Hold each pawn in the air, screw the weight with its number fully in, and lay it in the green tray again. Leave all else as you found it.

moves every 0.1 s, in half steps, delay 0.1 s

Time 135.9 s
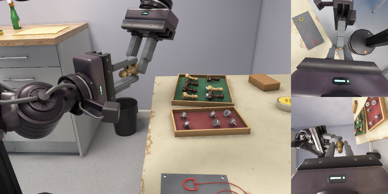C525 R492537369561500579500600501026e373532298 L491538368465582454421500561025e477483464

hold
hold
L498498502500500500512
hold
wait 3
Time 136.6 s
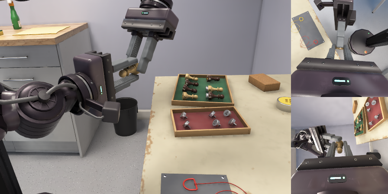C525 R492537369561500579500600501026e373532298 L491538368465582454421500561031e477483464

L496498500
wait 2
L514496522
L529496542500496500500
L531506542502480500500
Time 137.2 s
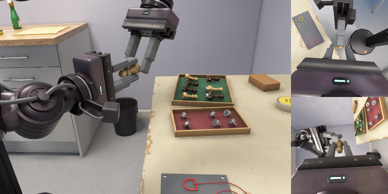C525 R492537369561499579500600501026e373532298 L493538370465582455421500561037e476483465

R498498502498500498500 L526520533504458500491
R496498500493500491500 L525536529508436503500
R496498500486500480500 L527546529510420503500
R496498500473502459500 L527550529510414503500
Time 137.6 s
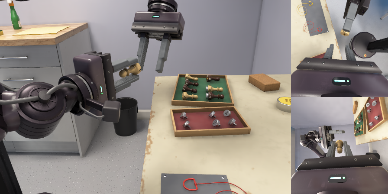C525 R492537369561500580503600498026e373531298 L500543378479583449406497534037e470488474

R498498500461502439500 L529548530508412503500
R498498498454502430500 L529548530508410503500e471520521
R498498498452504428500 L529550532510412503500
R498498500452504428500 L529548530510412503500
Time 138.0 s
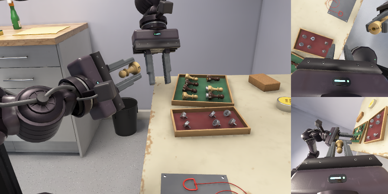C525 R492537369561496579542586472026e374528296 L507554385511587451405494468028e461492482

R496498500450506428500 L529550532510412503500
R496498500450506428500 L529550532510412503500
R496498500452506428500 L527548529510414503500
R498498500452508428500 L524538523508430503500
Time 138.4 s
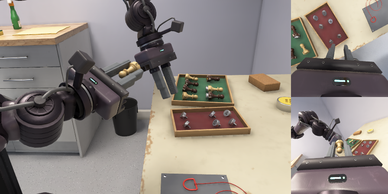C525 R492537369561493579576536445026e375524293 L514566392534590474446496416028e465491479

R498498500452508428500 L516526518506450501500
R496498502452508428500 L505512511504472500500
R496498504452510428500 L498502504
R496498502452512428500
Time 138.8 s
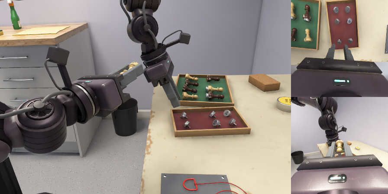C525 R492537369560488579574471439026e377520293 L518572395539592493483500401028e473488470

R496498502454512432500
R498498500462510443500 L498498500
R498498500472508461500
R496498500484504478500
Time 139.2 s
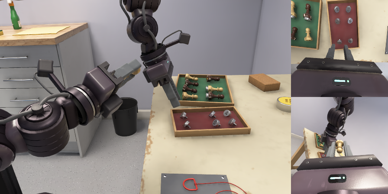C525 R492537369560485578541422453026e380517293 L518572395539592493484500401028e473488470

hold
hold
hold
hold
L506516499
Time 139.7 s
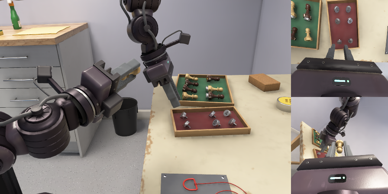C525 R492537369560484578532415458026e381516293 L518572395539592493484500401028e473488470

L514534498498500500500
R498498500 L516540498
L514538498
L508526499
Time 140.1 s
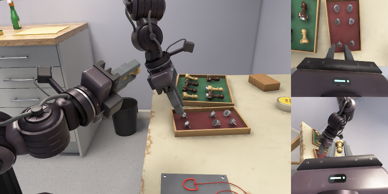C525 R492537369560484578533415458026e381516293 L521579395539592492484499401028e475488468

L502510498500500498471
hold
hold
L498498502
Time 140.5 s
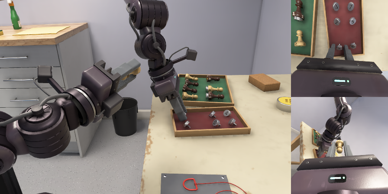C525 R492537369560484578533415458026e381516293 L522583395540591493484499401028e476488466

hold
hold
hold
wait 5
L498478502
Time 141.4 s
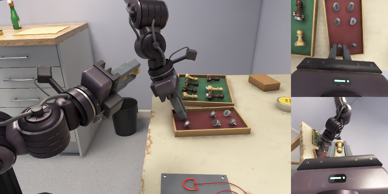C525 R492537369560484578533415458026e381516293 L522583395540591493484499401018e476489466

L496456500498504500500
L489444493494522497500
L478444485491544495500
L470444480485562494500e438518565
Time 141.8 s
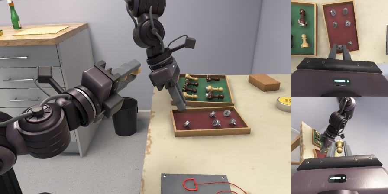C525 R492537369560484579533415458026e381516293 L521574394540591485472497404018e472489471

L467444476481572494500e432528563
L467446474479578491500
L467446474479578491500
L465446474481578492500
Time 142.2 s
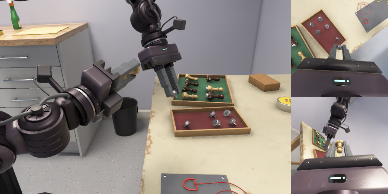C525 R492537369560484578533415458026e381517293 L514562389527584454426488434018e458493484

L465444476481578492500
L465446476481578492500
L465446476481580492500e531490477
Re506496503 L465446476481580494500e549488463
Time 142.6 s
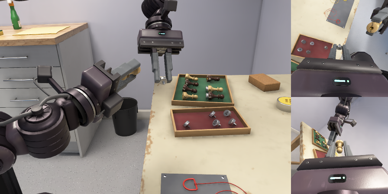C525 R492537369560484578533415458026e381517293 L507550383498575434401488490018e456493485

L465444474481578494500
L465446474481574492500
L467454476483568492500
L472468479488546497500
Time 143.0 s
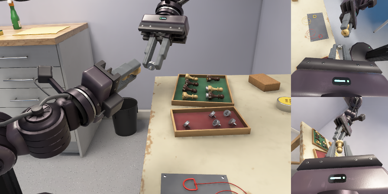C525 R492537369560484578533415458026e381516293 L500538378463566434412497547018e467490477

L480486484496522500500
L485496488498508498500
L489498493500502498500
hold
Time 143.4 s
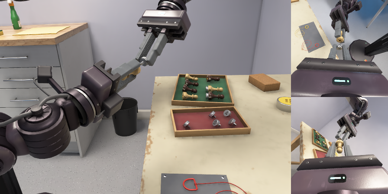C525 R492537369560484578533415458026e381516293 L496536375454564439420501561018e473487470

L496500498
hold
hold
L491500493498500502500
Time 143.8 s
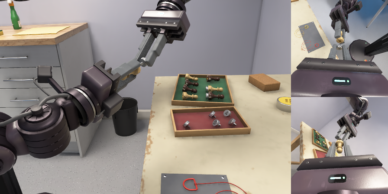C525 R492537369560484578533415458026e381516293 L496536374454564439420500561018e473487470

L485500488
L487500488498502502500
L491500491
L493500495
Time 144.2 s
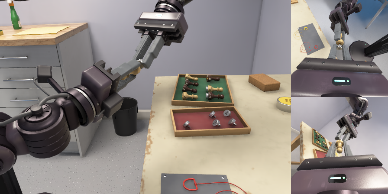C525 R492537369560484578533415458026e381516293 L494536372452563438421500561018e473487470

L494500497
L494498497
R498498502505500507500 L493498495
R498498502530492538500
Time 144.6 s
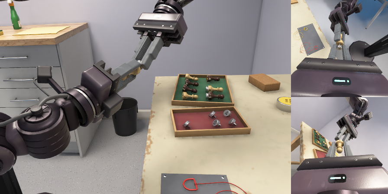C525 R492537369560484578533416458026e381516293 L494537371452563438421500561018e473487470

R498498502556486571500
R498498504568484587500
R498498504570482591500
R498498504570482591500
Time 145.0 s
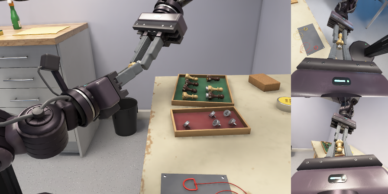C525 R492537369560484578571467438026e378521293 L494537371453563438421500561018e473487470

R498498504572482591500
R498498504572482591500
R498498504570482591500
R498498504570482591500
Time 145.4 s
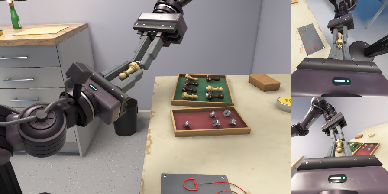C525 R492537369561484578572551454026e374528295 L494537371453563438421500561018e473487470

R496498504572482591500
R498498504570484591500
R498496504570482591500
R498496504570482589500
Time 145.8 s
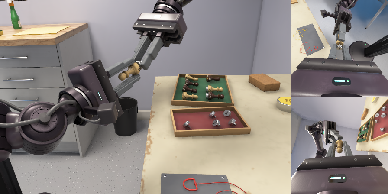C525 R492537369561485578520598503026e372535300 L494537371452563438421500561018e473487470

R498498504570482589500
R498498504572482591500
R498496504572482591500
R498496504570482591500
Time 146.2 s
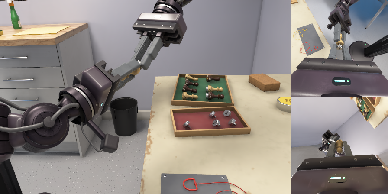C525 R492537369561486578453573550026e371540306 L494537371452563439421500561018e473487470

R498498502570482591500
R498498502572484591500
R500498504572484591500
R500498502570482589500
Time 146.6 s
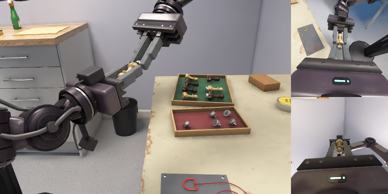C525 R492537369560486578420495560026e372545314 L493537371452563439421500561018e473487470

R500498502570482589500
R498498502570484591500 L496500502
R498498504567484584500 L498498504
R498498502542490551500 L499498506
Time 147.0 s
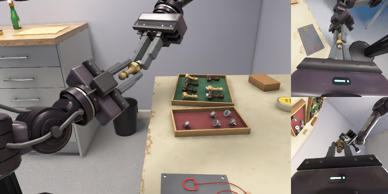C525 R492537369560485579445421528026e375547322 L494537371452563438421500561018e473487470

R498498500514498518500 L502498504
R496500498502500502500 L502498504
hold
hold
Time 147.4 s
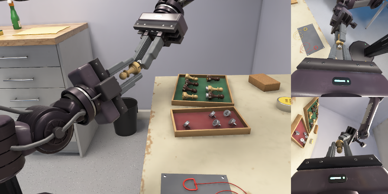C525 R492537369560485579457411515026e376547325 L494537372452563438421500561018e473487470

L496498500
hold
R496498498
hold
L496498500
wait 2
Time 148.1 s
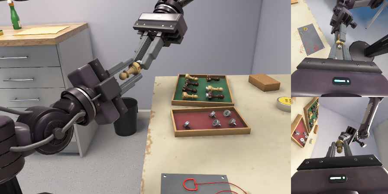C525 R492537369560485579457411516026e376547325 L494537371452563438421500561018e473487470

hold
L496498502500500500512
hold
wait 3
L498498500
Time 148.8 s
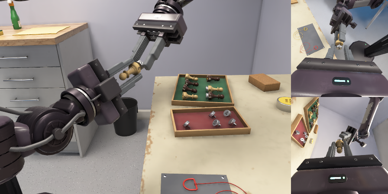C525 R492537369560485579457411516026e376547325 L494537371452563438421500561030e473487470

hold
R496498502483504476500 L498498500507482523500
R496496502453512440500 L500498502521456563500
R496496500435516418500 L500496504530444588500
R496496500430518411500 L498496502533444596500
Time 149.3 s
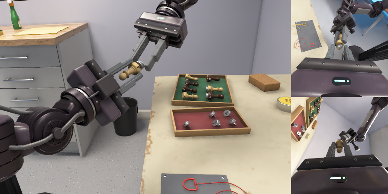C525 R492537369560485579440427532026e375547322 L494537372449556435415477547030e473487470

R496498500434518412500 L496498500533450594500
R496498502437516418500 L496498502533460593500
R496498502440514425500 L496498502532466588500
R496498500446514431500 L496498500531474580500
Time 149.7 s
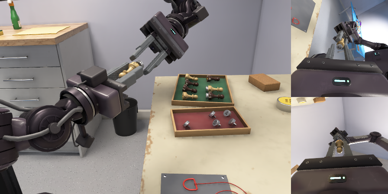C525 R492537369560485578421501561026e373545315 L494536372442534426446416504030e471489472

R496498500451512436500 L498498500527480576500
R496498500449512434500 L498496500535482577500
R496498502441516423500 L498498502551482582500
R496498502434518414500 L496498500562482586500
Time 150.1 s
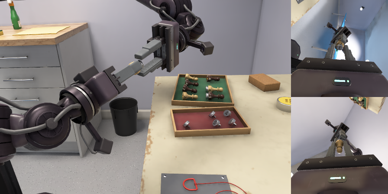C525 R492537369560485578444562555026e372542309 L494536372439517422504403476030e471489473

R496498500430518411500 L496498500566482586500
R496500500430518411500 L498498500568482587500
R496498500432516409500 L498498500568482589500
R498498502432516409500 L496498500568482589500
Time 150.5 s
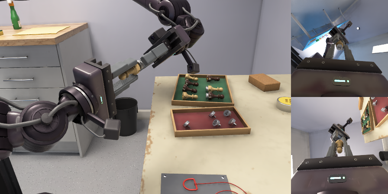C525 R492537369561486578507599513026e371537302 L494536372440515422562448442030e470489473

R498500500432518411500 L496498502568482587500
R498498500432518411500 L498498502566482586500
R498498500430518409500 L498498500566482588500
R498498500430518409500 L498498500568484591500
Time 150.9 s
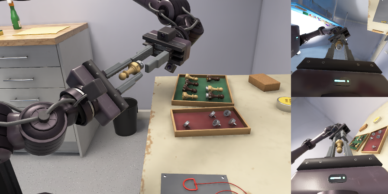C525 R492537369561484578565566462026e373531297 L494536372440516421579530446030e470489473

R498498500432518411500 L496498500568484591500
R498498500432518411500 L496498500570482589500
R496498500430518409500 L496498502570482591500
R496496500430516411500 L498496502563484584500
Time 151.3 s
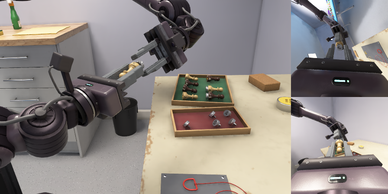C525 R492537369561484578576484437026e376524294 L494536372440516422539592489030e470489473

R498496502432516411500 L498498500551488566500
R498498502446514427500 L498498500533492542482
R496498500472508465500 L496498500516496520500
R496496500493502491500
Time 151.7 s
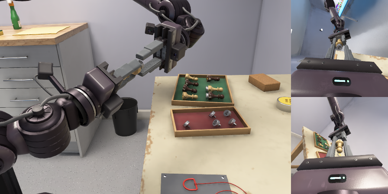C525 R492537369560484578536418455026e381517293 L494536372440515422489596527030e470489473

hold
hold
hold
R498498500514496518500 L498498502486502482500
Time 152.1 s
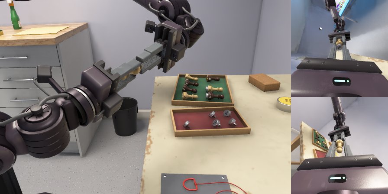C525 R492537369560484578533415458026e381516293 L494536372440515422486595529018e470489473

R496498500542490553500 L496498500458510447500
R496498500561486580500 L496498500439516418500
R496498500568484587500 L496498500432518409500
R496500500570482589500 L496500500432518409500
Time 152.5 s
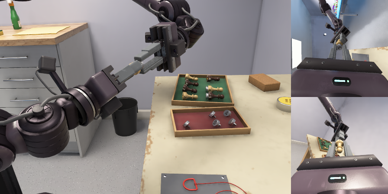C525 R492537369560484578562447442026e378520293 L494536372440515422522597501018e470489473

R496498502570482589500 L496498500432518409500
R496498502568484589500 L496498500432518409500
R496498502568484589500 L496498498430518409500
R496498500570482589500 L496498498430516409500
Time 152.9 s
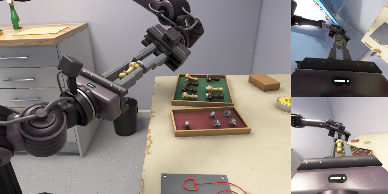C525 R492537369561484578578530445026e374528295 L494536372440515422573550453018e470489473

R496498502570482589500 L496498500432516409500
R498496502570484589500 L498498500432516409500
R498496502568484589500 L498498500430516409500
R498496502568482589500 L498498498430516409500
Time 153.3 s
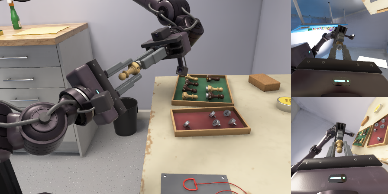C525 R492537369561485578538592488026e372535300 L494536371440515422571466438018e470489473

R496496502570482589500 L496498498432516409500
R496496502570482589500 L496498500432518409500
R496496502570482589500 L496498500430518409500
R498498502570482589500 L498500500430516409500
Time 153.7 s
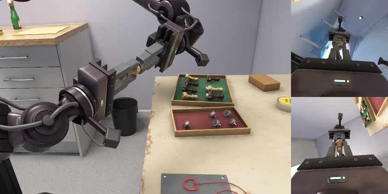C525 R492537369561486578470587540026e371540306 L494536371439515422517407468018e470489473

R498498502570482587500 L498500500430516409500
R498496502568484587500 L496498500430518409500
R498496500568482589500 L496498498432518409500
R498498500570482589500 L496498498432516409500
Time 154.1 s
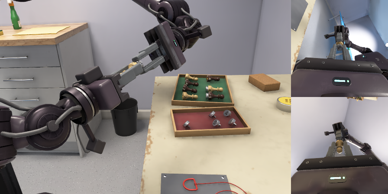C525 R492537369561486578424519562026e372544313 L494536371440515422451416522018e470489473

R498498500570484589500 L496498500432516409500
R498498502570484589500 L496498500430518409500
R498498500568482589500 L496498500430518409500
R498500500556486571500 L496498500444514427500
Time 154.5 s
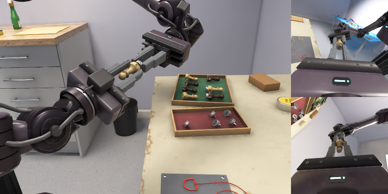C525 R492537369560485578433437539026e374547322 L494536371440515422420486559018e470489473

R498500500528494535500 L496500500472506463500
hold
R498498500500500502500
hold
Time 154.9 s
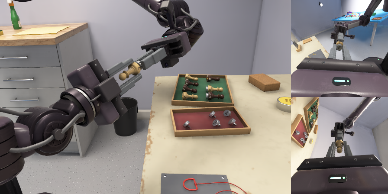C525 R492537369560485579457411516026e376547325 L494537371440515421427528562018e470489473

hold
L496498500500500500512
hold
hold
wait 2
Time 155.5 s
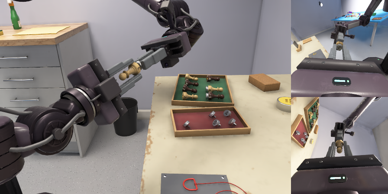C525 R492537369560485579457411516026e376547325 L494537371440515421426528562021e470489473

hold
R496496502488504482500 L498498502514498516500
R496496502460510445500 L498496502542490553500
R496498500437516418500 L498496502561484580500
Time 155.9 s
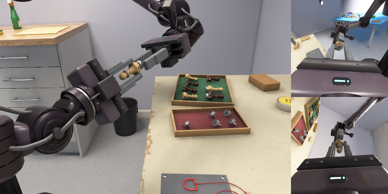C525 R492537369560485578448418524026e376547325 L494536371440515422423514562030e470489473

R496496498430518411500 L498498502568482589500
R496496500430518411500 L498500502570482591500
R496498502430518411500 L498498500568482589500
R496500502430518411500 L496498500568482589500
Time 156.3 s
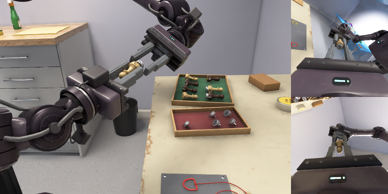C525 R492536369560486578420489559026e373545317 L494536371440515422434435538030e470489473

R496498500430516411500 L496498500570482591500
R496498500430516411500 L496498500570482591500
R496498500432518411500 L496498500568482589500
R496498502432518409500 L496498502568482589500
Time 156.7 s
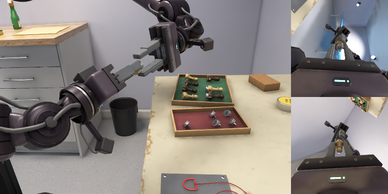C525 R492537369561486578449569552026e372542309 L494536371440515422493401486030e470489473

R496498502430518409500 L496498502570482591500
R496498500430518411500 L496498500570482591500
R496498500432518411500 L498498500568482591500
R498498500432518409500 L496498500568482591500
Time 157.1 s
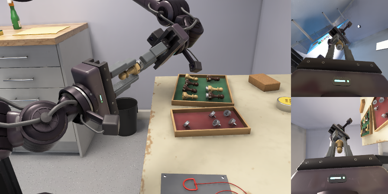C525 R492537369562485577515599506026e371537302 L494536371440515421557439445030e470489473

R498500500432518409500 L496498502570484591500
R496498500432516411500 L496498500568484589500
R498498500430518411500 L498498500568482589500
R498498500430518411500 L496498500570482591500
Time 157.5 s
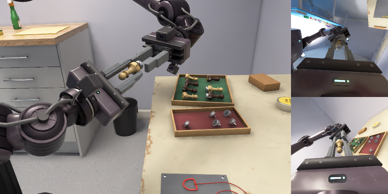C525 R492537369561484577570557457026e373531297 L494536371440515422579521443030e470489473

R496498500432518411500 L496498502570482591500
R498498500432518409500 L496498500568482589500
R498498500430516409500 L496498500568482589500
R498498502430516411500 L496498500568484591500
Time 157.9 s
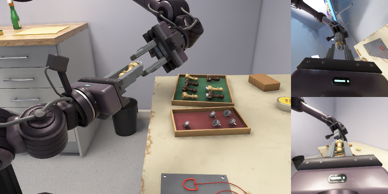C525 R492537369560483578573473437026e376524294 L494536371440516421545588483030e470489473

R498498502432518411500 L496498502568484591500
R498496500446514427500 L498498502556486573482
R496496500472506465500 L498498500528492535500
R496498502493502491500 L496498500507498509500
